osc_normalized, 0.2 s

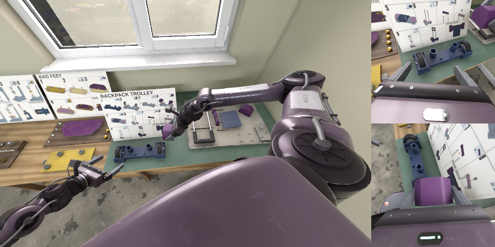R 467 -140 150, 33 47 -82, 82 -57 0, 88. L 465 173 126, 51 -61 -60, -77 -64 0, 110. Base. Head -30 54. Camera 118 -36 711, 51 -29 -81, -50 -87 0

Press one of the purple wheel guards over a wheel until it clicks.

[-0.051, 0.309, -0.077, -0.003, 0.006, 0.186, -0.43, 0.000, 0.002, 0.000, 0.000, 0.000, 0.000, -1.00, 0.000, 0.000, 0.000, 0.000, 0.000]
